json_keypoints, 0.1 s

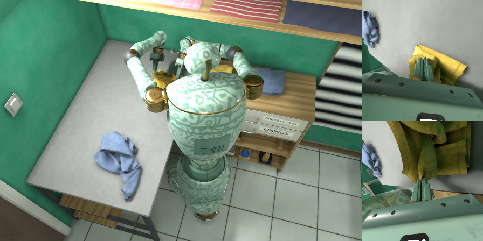R 427 92 94, -48 37 -79, 69 -40 -60, 2. L 497 234 91, -52 31 -79, 68 -40 -61, 3. Base. Camera -790 220 1501, 54 -6 -84, -15 -99 -2
{"right": {"points": [484.7, 47.6, 189.0, 419.4, 96.7, 100.3, 434.7, 87.8, 86.9]}, "left": {"points": [559.4, 196.4, 186.4, 504.7, 229.0, 84.0, 488.8, 238.4, 98.1]}, "base": [0.0, 0.0, 0.000]}

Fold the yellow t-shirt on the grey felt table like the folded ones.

{"right": {"points": [468.6, 57.1, 216.9, 407.7, 103.5, 123.7, 423.8, 94.1, 111.3]}, "left": {"points": [544.3, 205.8, 214.3, 493.5, 235.9, 109.3, 479.3, 244.3, 120.5]}, "base": [0.1, -0.1, 0.000]}
